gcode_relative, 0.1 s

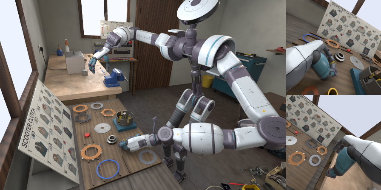R 600 -367 286, 0 1 -100, 100 0 0, 86, tips 22 5 153, 30 111 155, 6 112 154. L 646 139 22, 19 -81 -55, -97 -23 0, 0, tips 25 -42 133, 28 -70 135, 9 -55 84. Base. Camera 953 734 647, -51 -74 -44, -84 53 8

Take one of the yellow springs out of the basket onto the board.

T1 G91 G1 X0.0 Y0.0 Z0.0 A0.0 B0.0 C0.0 S86.2
